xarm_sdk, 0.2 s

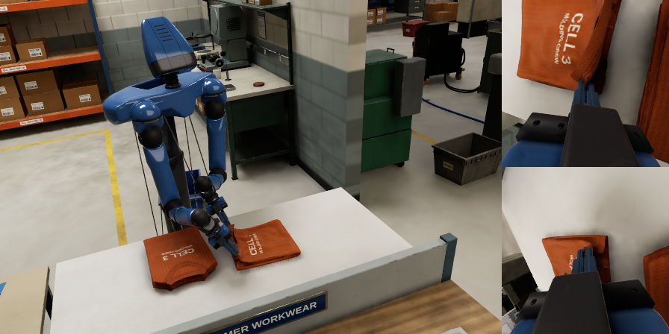R 592 -255 895, 48 35 -80, -45 -69 -57, 3. L 421 -124 901, 48 9 -88, -51 -78 -36, 5. Base. Camera 1645 -1267 2022, -60 66 -45, 76 64 -8
right.set_servo_cartesian([592.5, -255.2, 895.1, -144.7, -9.7, -40.4])
right.set_gripper_position(31)
left.set_servo_cartesian([421.4, -124.1, 901.2, -157.7, -19.0, -40.8])
left.set_gripper_position(48)
base.move(0.0, 0.0, 0.0)

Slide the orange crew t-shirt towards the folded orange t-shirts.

right.set_servo_cartesian([595.0, -252.6, 883.7, -144.4, -9.3, -40.4])
right.set_gripper_position(25)
left.set_servo_cartesian([421.7, -124.1, 889.0, -158.5, -19.1, -40.5])
left.set_gripper_position(63)
base.move(0.1, 0.1, 0.0)
